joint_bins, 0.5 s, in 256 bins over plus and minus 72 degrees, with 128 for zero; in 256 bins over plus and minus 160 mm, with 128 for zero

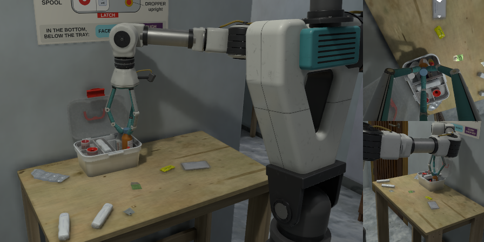R joints 90 6 -82 63 -101 92 109, 616 99 115, 0 0 -100, -60 80 0, 17, tips 0 -15 199, 13 8 199, -12 7 199. Torso joints 249. Base. Camera -397 578 558, 78 -53 -35, -55 -83 3

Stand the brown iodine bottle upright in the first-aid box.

127 128 127 128 127 127 128 2 128 128 128 128 128 128 128 127 128 128 128 128 128
